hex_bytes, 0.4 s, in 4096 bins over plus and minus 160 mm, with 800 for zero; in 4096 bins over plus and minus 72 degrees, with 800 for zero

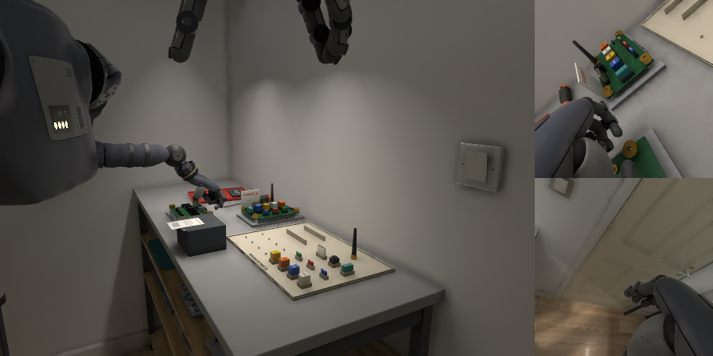R -10 -40 305, 0 100 0, 100 0 6, 96, tips 15 -12 123, 21 106 124, 4 106 125, -13 107 122, -28 104 102. L -197 375 1181, -1 100 -1, -92 -1 -40, 18, tips 17 -24 107, 17 -70 108, 6 -44 74, -10 -40 65, -21 -39 58. Base. Camera 414, 0 21 98, 100 0 0

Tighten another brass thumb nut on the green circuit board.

8008008008008008000008008008008008008008008008008008008008008008007AC80676380C80645BCF58008008008008008008008008008008008007FD80280E800800800
